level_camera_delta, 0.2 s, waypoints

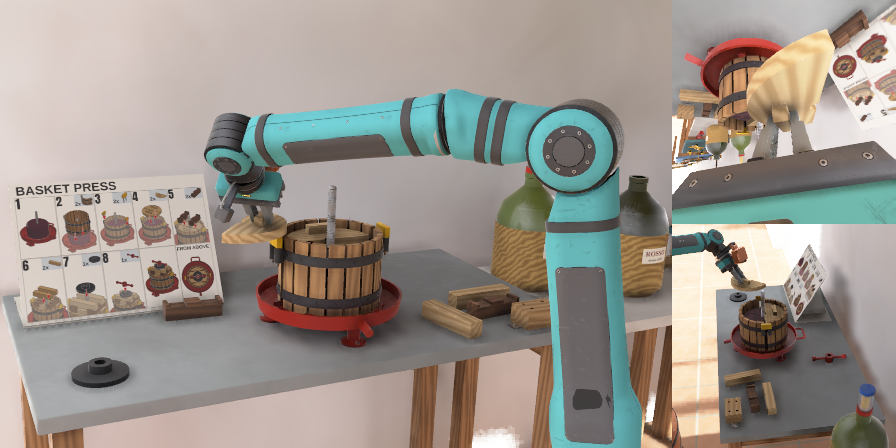R -125 394 1534, 16 72 68, -97 -1 23, 18. Base. Camera 660, 1 26 97, 100 -4 0

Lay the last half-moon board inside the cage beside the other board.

R541497501499527499482 B500500500
